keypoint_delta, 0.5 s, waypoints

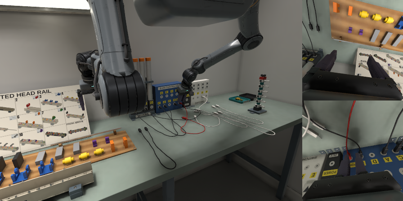R 195 345 1042, -18 90 40, -91 0 -42, 20. L -273 226 674, -10 97 23, -91 1 -42, 94. Base. Camera 428, -2 31 95, 100 5 0

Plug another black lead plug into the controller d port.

R374508348500500499500500500 L499500499501500500501500500 B500500500
